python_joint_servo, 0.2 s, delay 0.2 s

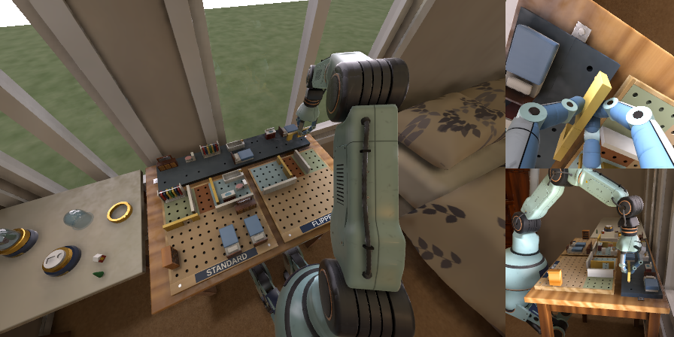R joints 31 35 72 7 63 150, 501 -305 70, 0 0 -100, -100 7 0, 3, tips 0 -14 145, 6 6 144, -4 6 144. Torso joints 158. Base. Camera 49 177 602, 54 -27 -80, -44 -90 0
arm.servo_j([0.544, 0.618, 1.248, 0.115, 1.105, 2.624])
arm.gripper.move(0.003)
arm.move_thumb(0.000, -0.014, 0.145)
arm.move_index(0.006, 0.006, 0.144)
arm.move_middle(-0.004, 0.006, 0.144)
torso.move(0.158)
base.move(0.000, 0.000, 0.000)

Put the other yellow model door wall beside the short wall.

arm.servo_j([0.641, 0.346, 1.593, 0.139, 1.043, 2.510])
arm.gripper.move(0.033)
arm.move_thumb(0.000, 0.016, 0.126)
arm.move_index(-0.024, -0.013, 0.115)
arm.move_middle(0.027, -0.015, 0.113)
